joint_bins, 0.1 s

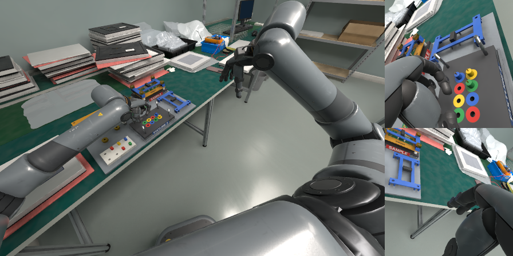R joints 25 71 3 133 67 -97 46, 505 -290 264, 0 0 -100, 100 0 0, 96, tips 17 -13 122, 29 106 123, 6 107 125, -18 107 121. L joints 50 47 -50 104 49 -63 30, 636 75 77, 3 -2 -100, -86 52 -4, 13, tips 18 -26 107, 26 -66 109, 6 -43 75, -13 -40 66. Torso joints 524. Base. Camera 125 -22 526, 63 -19 -75, -29 -96 0

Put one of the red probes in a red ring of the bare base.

128 128 128 128 128 128 128 255 128 128 128 128 128 128 128 128 128 128 128 128 117 140 133 145 125 125 137 33 128 128 128 128 128 128 128 128 128 128 128 128 128 128 128 128
